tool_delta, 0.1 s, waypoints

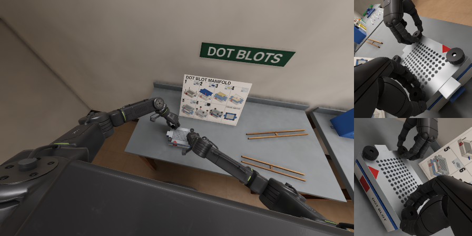R 78 669 267, 1 100 0, -19 0 98, 21, tips 12 22 104, 20 54 105, 6 56 105, -8 34 50, -18 33 46. L -27 669 377, -1 100 0, -94 -1 33, 22, tips 14 -22 105, 20 -57 106, 5 -57 105, -8 -34 50, -18 -33 46. Base. Camera 748, 0 83 55, 100 0 0

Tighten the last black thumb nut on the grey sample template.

R499500500500500456503t500498500i500502500m500503500r500500500l500500500 L501499500500500456503t500502500i500498500m500497500r500500500l500500499 B500500501
